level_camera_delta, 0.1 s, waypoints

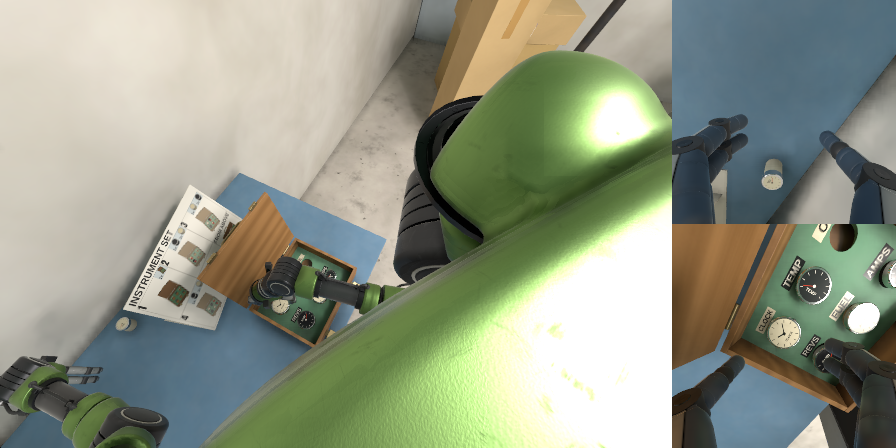R -193 856 179, 0 100 0, 99 0 15, 87, tips 0 -52 145, 12 52 146, -12 51 146. L -750 890 -24, 0 100 0, -100 0 8, 78, tips 0 48 146, 12 -47 147, -12 -47 147. Base. Head -43 62. Camera 1003, 0 88 47, 100 0 0

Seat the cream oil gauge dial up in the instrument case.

R499500500500502500499t500500500i500500500m500500500 L500500500500499501501t500500500i500500500 B501500456
